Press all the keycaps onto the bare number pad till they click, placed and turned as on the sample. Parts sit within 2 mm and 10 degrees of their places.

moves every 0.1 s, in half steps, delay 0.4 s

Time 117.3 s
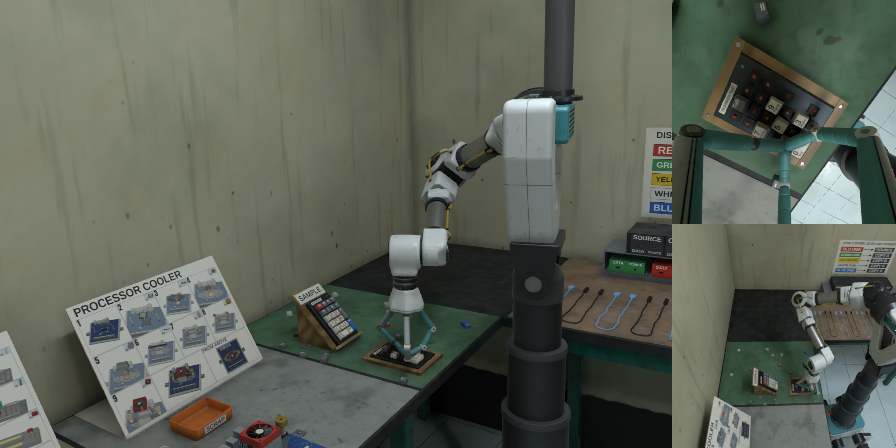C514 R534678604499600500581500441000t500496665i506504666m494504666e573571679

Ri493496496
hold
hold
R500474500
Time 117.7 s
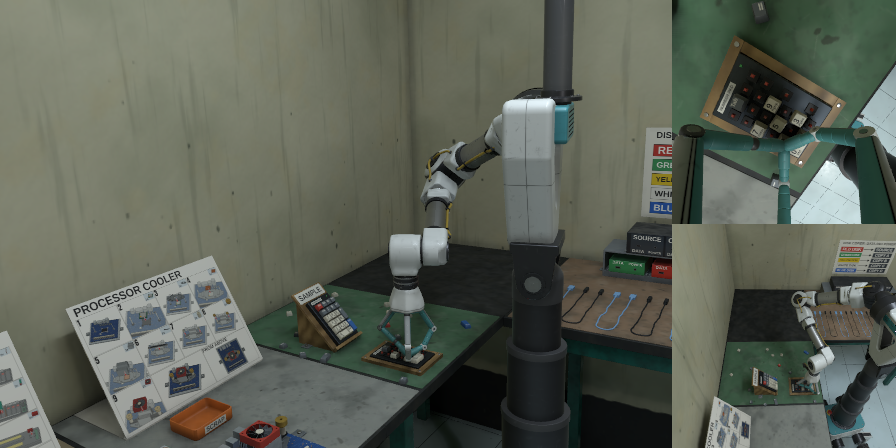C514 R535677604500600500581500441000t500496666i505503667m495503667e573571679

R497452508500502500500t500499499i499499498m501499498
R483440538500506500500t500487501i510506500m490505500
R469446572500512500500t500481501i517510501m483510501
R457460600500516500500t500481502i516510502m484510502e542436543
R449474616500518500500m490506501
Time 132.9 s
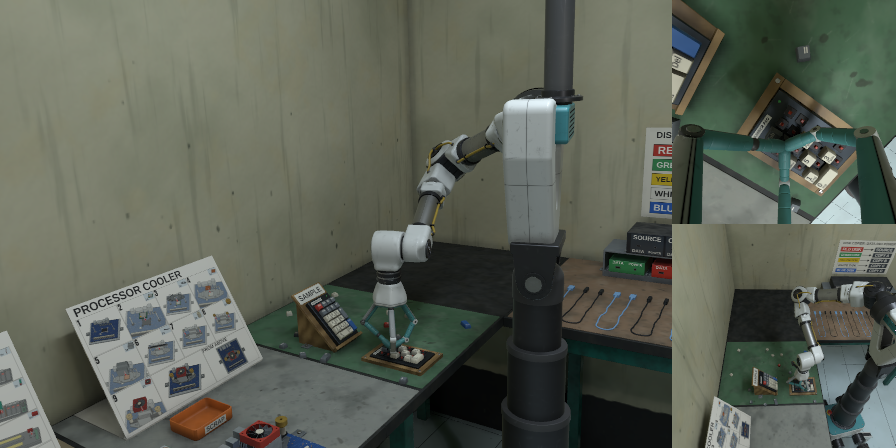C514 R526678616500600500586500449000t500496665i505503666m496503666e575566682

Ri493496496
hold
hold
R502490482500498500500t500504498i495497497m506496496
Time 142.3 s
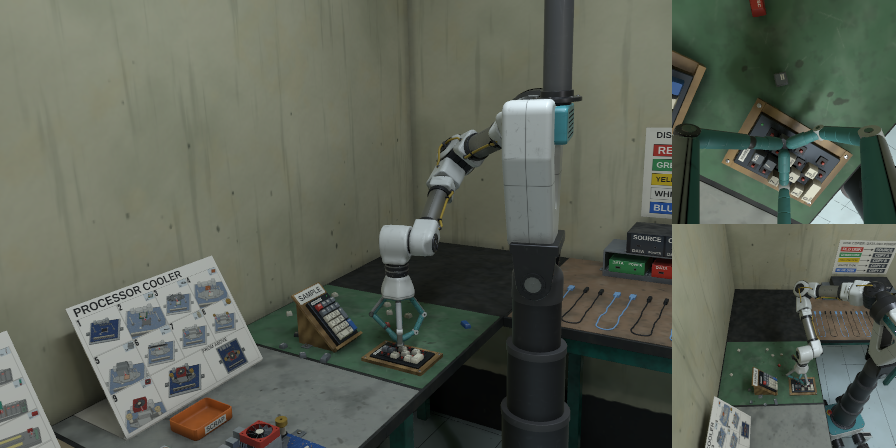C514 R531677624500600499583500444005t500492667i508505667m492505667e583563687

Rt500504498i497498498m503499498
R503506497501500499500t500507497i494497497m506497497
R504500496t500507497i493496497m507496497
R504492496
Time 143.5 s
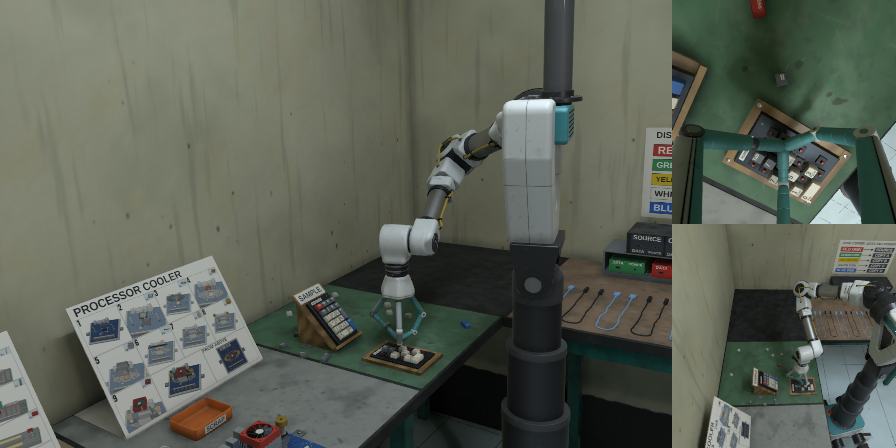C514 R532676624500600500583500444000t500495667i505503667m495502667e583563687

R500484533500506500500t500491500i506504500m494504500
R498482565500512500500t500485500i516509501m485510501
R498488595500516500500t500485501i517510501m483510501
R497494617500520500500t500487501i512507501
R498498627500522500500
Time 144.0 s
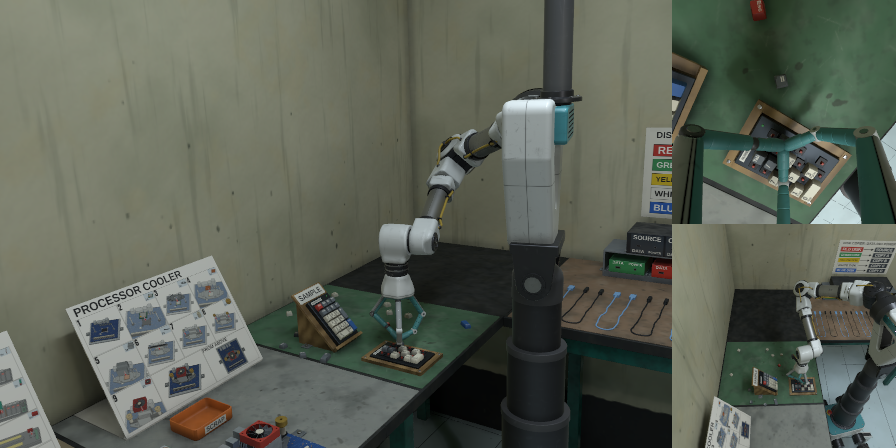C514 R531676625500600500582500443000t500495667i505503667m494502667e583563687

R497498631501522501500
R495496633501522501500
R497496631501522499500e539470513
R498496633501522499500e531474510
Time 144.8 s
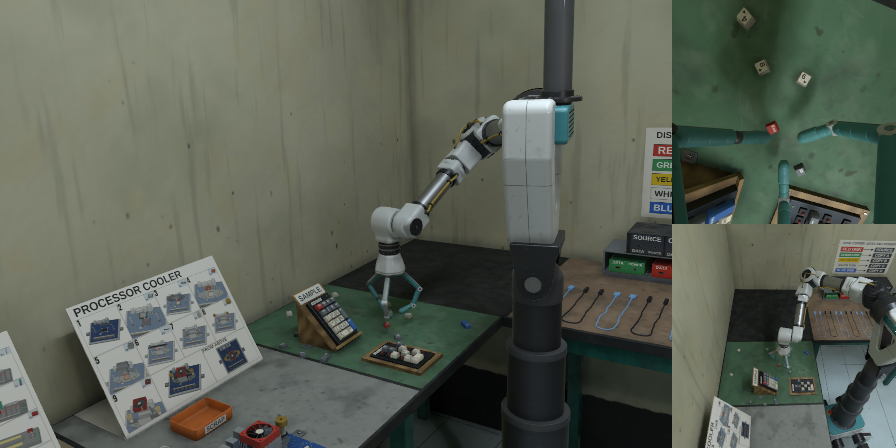C514 R530674667500600500567500425039t500474667i523513668m477513667e601552695

R497504617503520500500
R498516600501518499500
R499528569500512500500
R499534537
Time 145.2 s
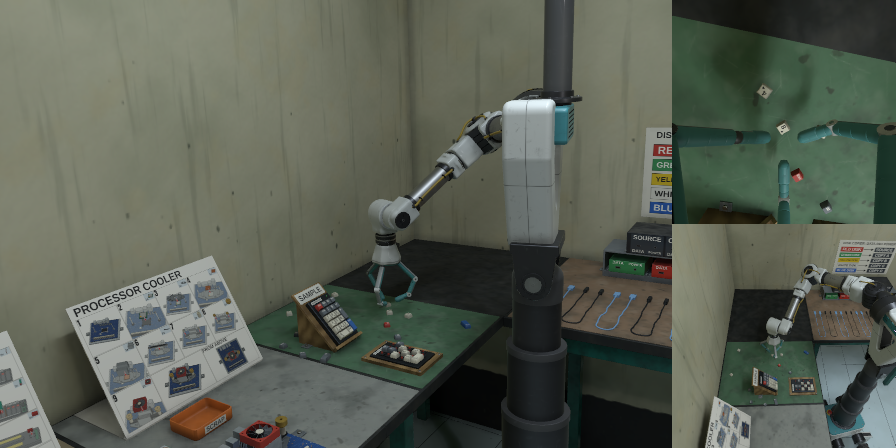C514 R529674691500600500556500417039t500474667i523513668m477513667e605549696

R500528511503502500500
hold
R501502499
hold
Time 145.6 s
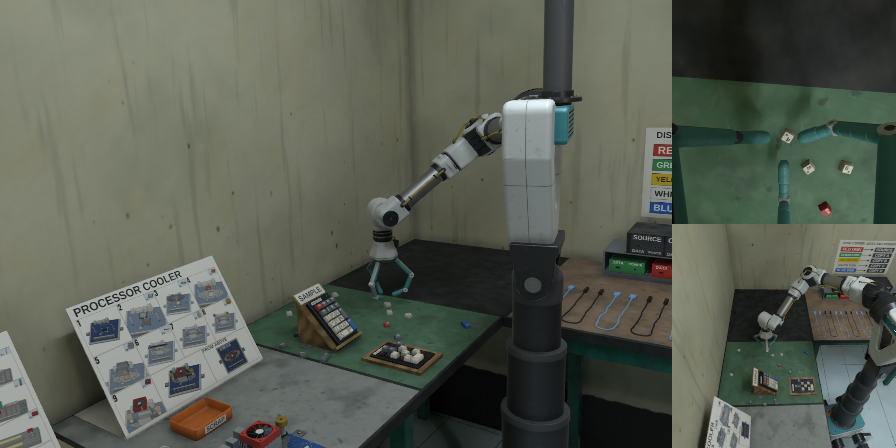C514 R529678708500600499547499412039t500474667i523513668m477513667e603550695

hold
R502504496t500504500i497498500m503498500
R502508496t500505500i496497500m504498500
R501508499t500505500i496497500m504498500
R501504499t500505500i496498500m504498500
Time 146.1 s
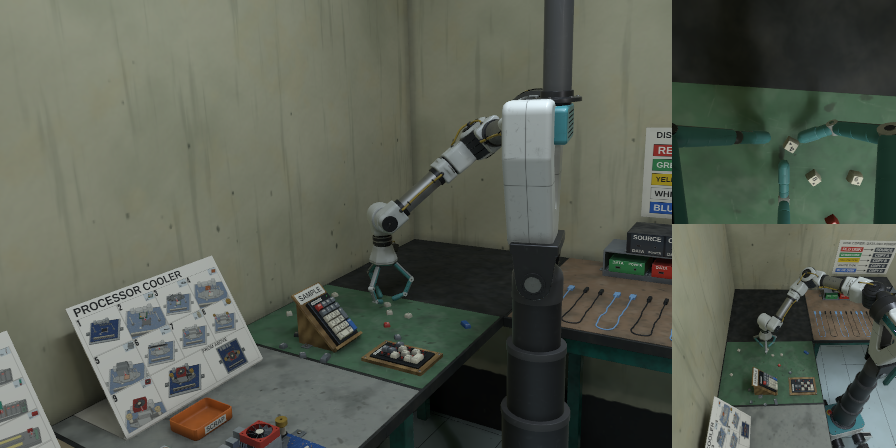C514 R529681709500600500547500412039t500474667i523513668m477513667e601552695

R500502497t500505500i496498500m504498500
R502500496t500505500i496498500m504498500
Rt500505500i496498500m504498500
Rt500505500i496498500m504498500
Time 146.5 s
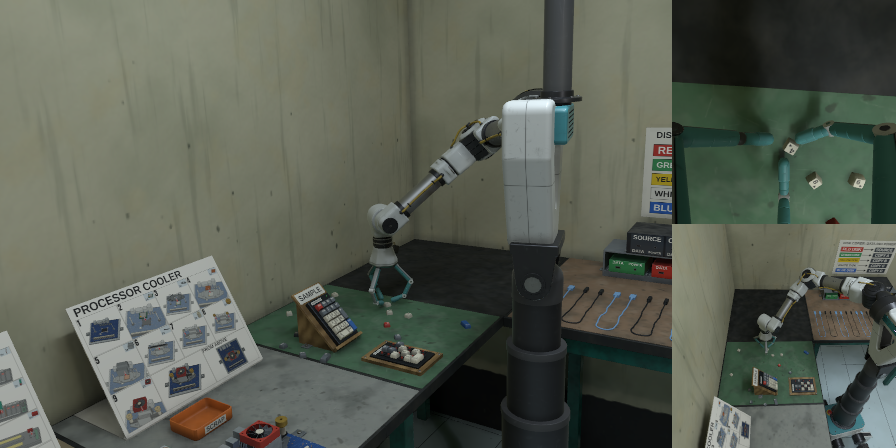C514 R529682709500600500547500412031t500479667i519511668m481511667e601553694

Rt500505500i496498500m504498500
Rt500505500i499500500m500500501
Rt500505500i500500499
Rt500505500i500500499
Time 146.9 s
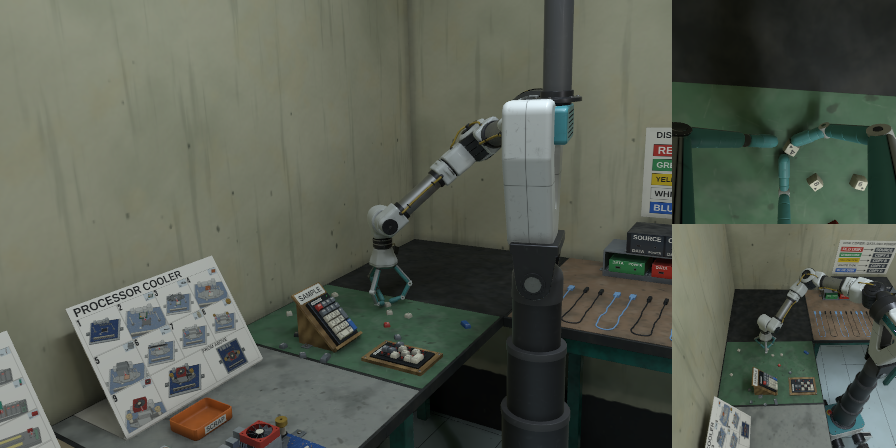C514 R529683709500600500547500412018t500486667i514508667m486508667e600553694

Rt500505500
Rt500500499i498499500m502499499
Rt500499499i498499499m503499498
Rt500500499i497499499m504498498
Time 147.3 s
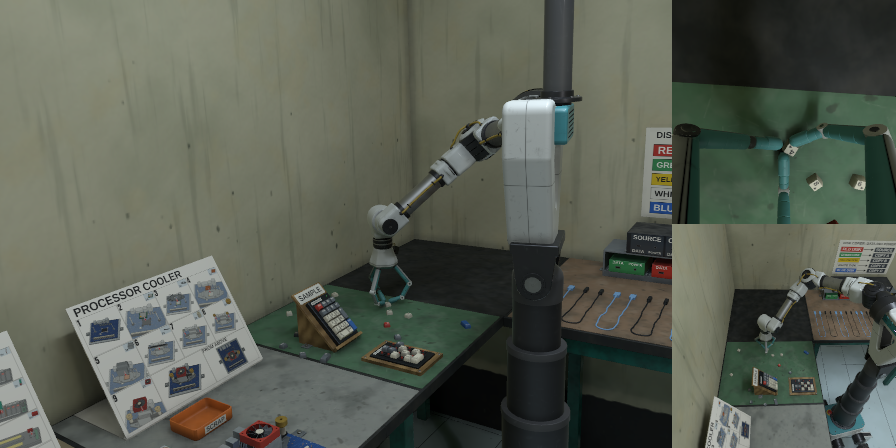C514 R529683709500600500547500412013t500493667i513507667m486508668e600553694

R500494497
R500484497
R502470496e504484504
R502454490500502500500i496499499
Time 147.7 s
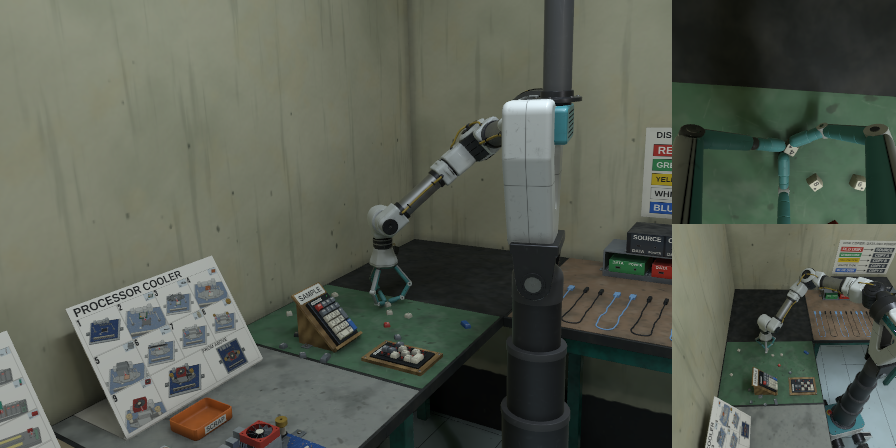C514 R529683709500600500547500412011t500494667i513507667m486507668e600553694

R502444476500506500500
R503450451500514500500
R503464421500524500500
R505482403500530500500
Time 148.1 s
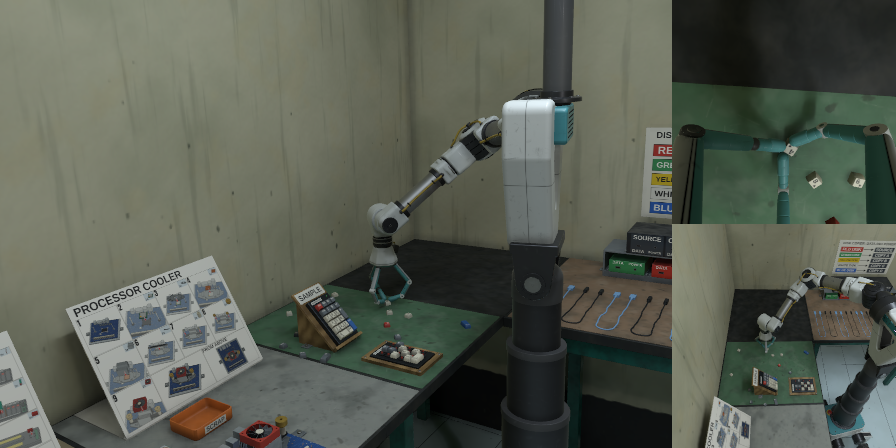C514 R529681709500600500547500412010t500496666i514507667m487506667e601552695

R504492393500534500500
R505496394500534500500
R505498394499532501500e493506498
R504496395499532501500e489510497
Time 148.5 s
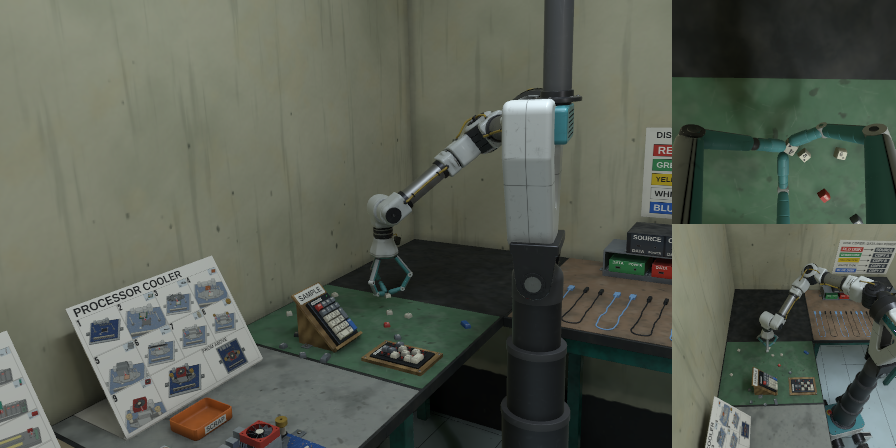C514 R529673702500600501540500408010t500496666i513506668m487506667e605548696

R505498397499532499500
R505498400499532499500
R505498403500530500500
R505496405500530500500
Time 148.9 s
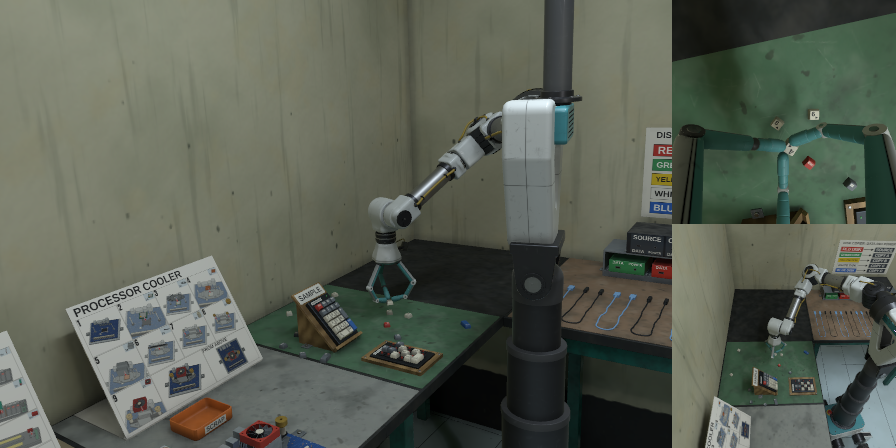C514 R530672683500600501521501402010t500496666i513506668m487506667e606549696

R503498407500528500500
R503498410500528500500
R503498410499528501500e475522491
R503498412499528501500
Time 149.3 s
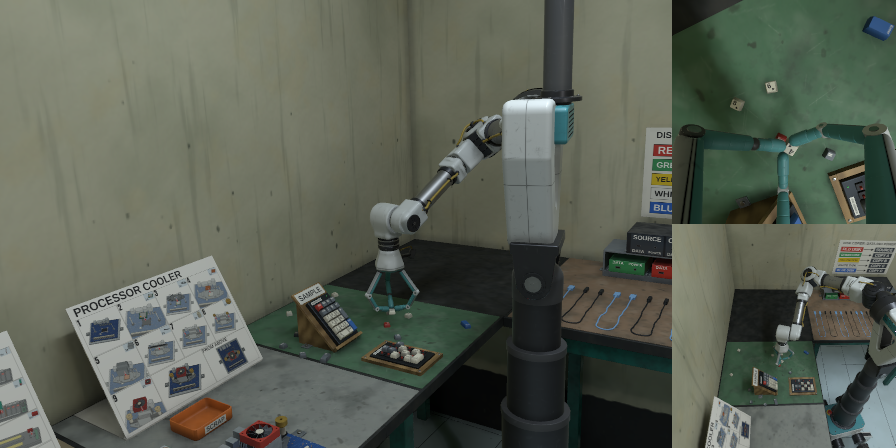C514 R530672666500600501501501400010t500496666i513506668m487506667e603552695

R506498412500528500500
R505498414500526500500
R503498415500526500500
R504498417500526500500
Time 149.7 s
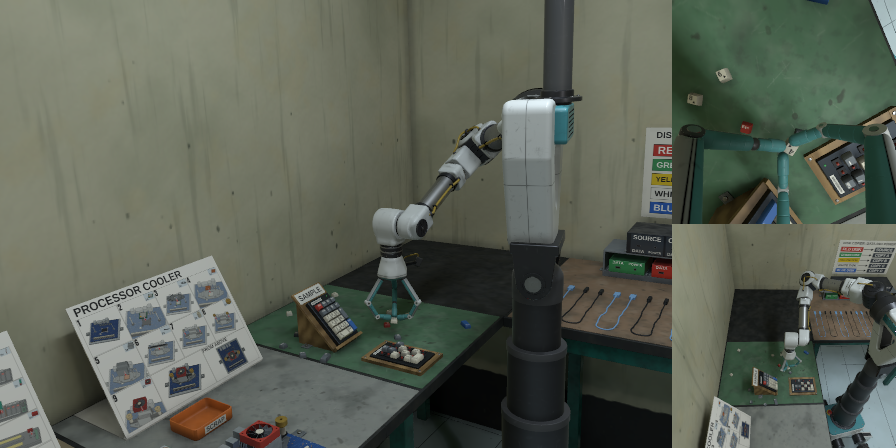C514 R531672650500600501484501401010t500496666i513506668m487506667e599557693

R506498418500526500500
R503498418500524500500
R503498421500524500500
R503500421500524500500e468532475
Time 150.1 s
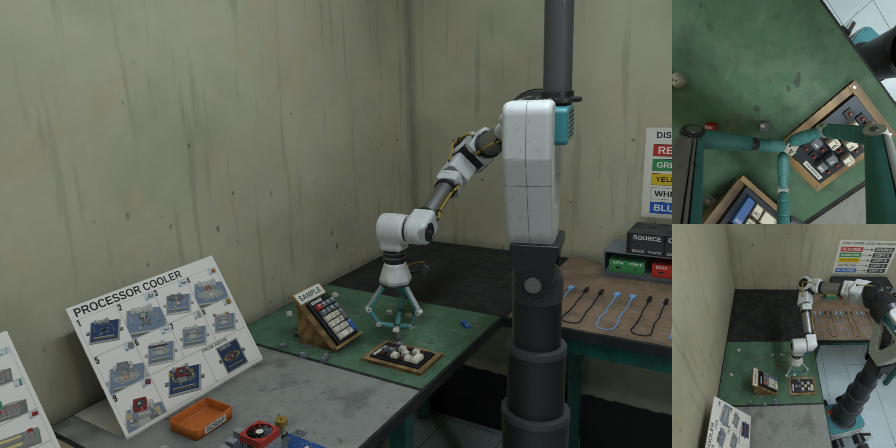C514 R532672633500600500465500406010t500496666i513506668m487506667e591564689

R504504425500524500500e470532473
R504514439500518500500e475528476
R503520456500512500500
R501516477
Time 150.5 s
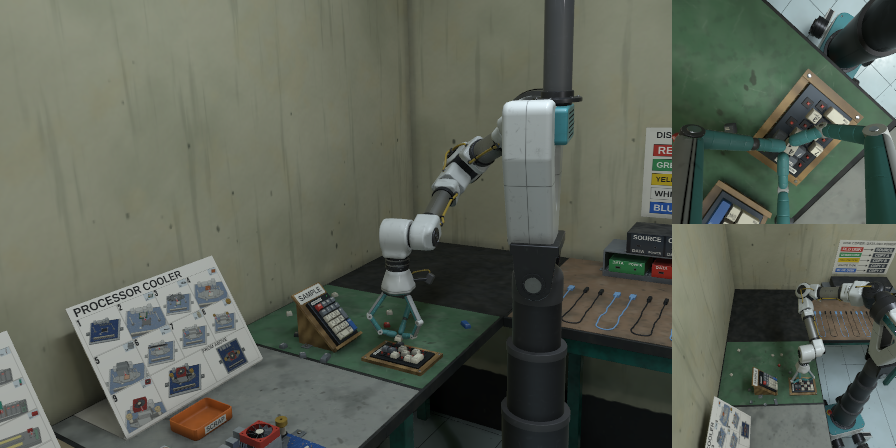C514 R532672621500600500453501412010t500496666i513506668m487506667e587569686

R502508490500504500500
hold
R501498499
hold
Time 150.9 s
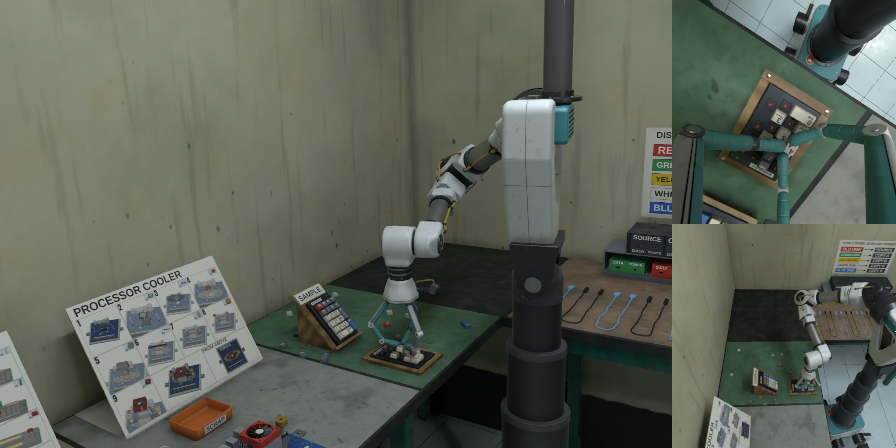C514 R532674610500600500443501418010t500496666i513506668m487506667e581575681

hold
R500502497
R500504497500498500500
R500506497
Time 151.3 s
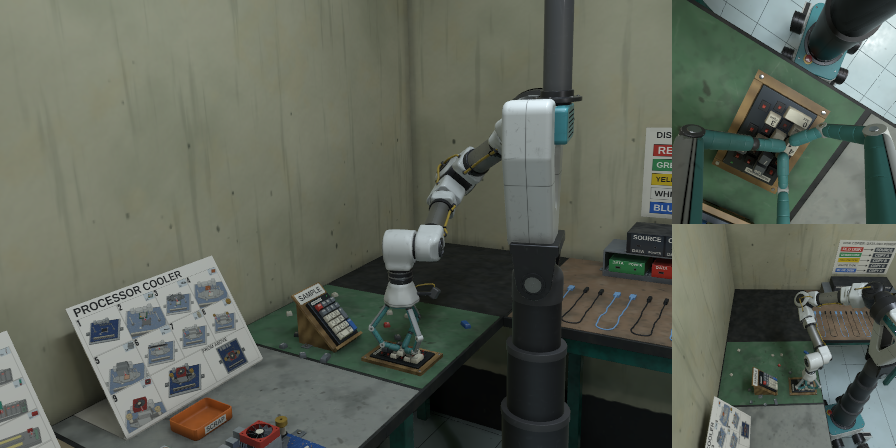C514 R533676609501600500441501419010t500496666i513506668m487506667e581576680

R500506497
R500506497
R501506499
hold
hold
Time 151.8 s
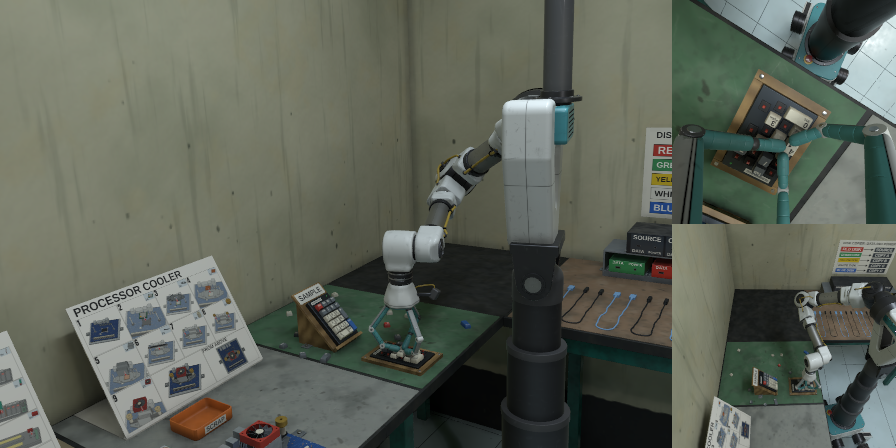C514 R532676609501600500442501419010t500496666i513506668m487506667e581576680

hold
hold
Rt500497501i498500499m502500499
Rt500491502i500501500m500502500
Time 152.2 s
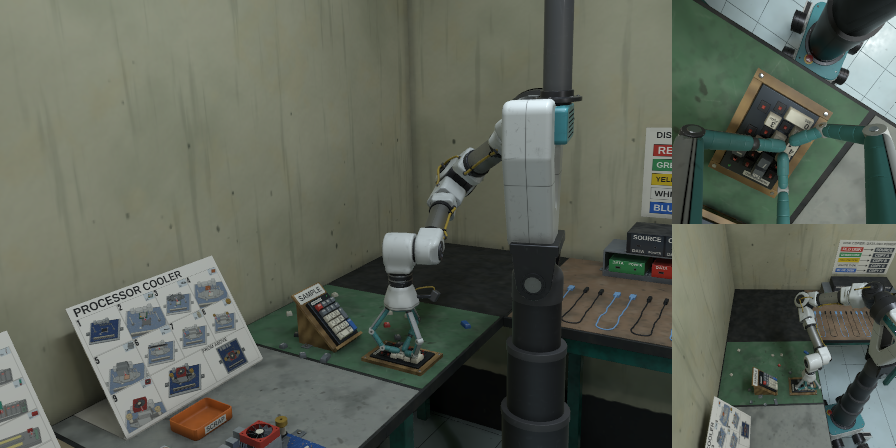C514 R532678609501600500442500418010t500496666i513506668m487506667e581577680

Rt500487501i502502500m498503500
Rt500488501i502503500
Rt500491501i502502500
Rt500494501
Rt500498500
